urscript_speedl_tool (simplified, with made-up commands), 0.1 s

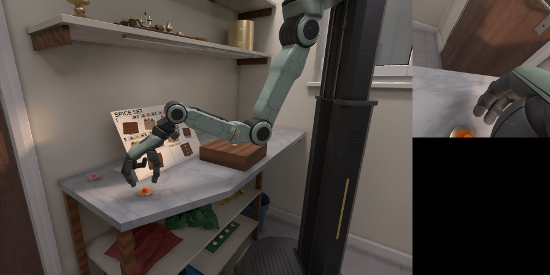R -222 349 707, 1 100 0, -97 1 -23, 50, tips 20 21 149, 31 90 150, 8 90 150, -14 48 80. Base. Camera 402, 0 27 96, 100 0 0

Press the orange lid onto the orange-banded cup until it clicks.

speedl(in_tool([0.000, 0.001, 0.039, 0.00, 0.00, 0.00]), a=5)
rq_move(162)
set_thumb([0.000, 0.015, 0.000])
set_index([0.000, -0.015, 0.000])
set_middle([0.000, -0.015, 0.000])
set_ring([0.000, 0.000, 0.000])
set_base([0.000, 0.000, 0.00])
